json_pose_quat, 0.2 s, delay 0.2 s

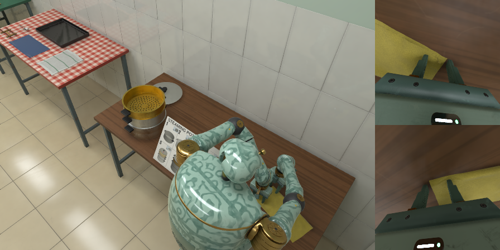R 506 14 15, -20 -3 -98, -6 -100 4, 46. L 392 19 14, 1 -5 -100, -21 98 -5, 46. Base. Camera -405 -419 1462, 41 56 -72, 80 -59 -1
{"right": {"position": [0.506, 0.014, 0.015], "rotation": [0.016, 0.994, -0.034, -0.098], "gripper": 0.046}, "left": {"position": [0.392, 0.019, 0.014], "rotation": [0.000, -0.105, 0.994, -0.028], "gripper": 0.046}, "base": [0.000, 0.000, 0.000]}

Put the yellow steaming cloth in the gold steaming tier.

{"right": {"position": [0.506, 0.011, 0.010], "rotation": [0.018, 0.994, -0.034, -0.098], "gripper": 0.039}, "left": {"position": [0.392, 0.016, 0.009], "rotation": [0.002, -0.105, 0.994, -0.026], "gripper": 0.040}, "base": [0.000, 0.000, 0.001]}
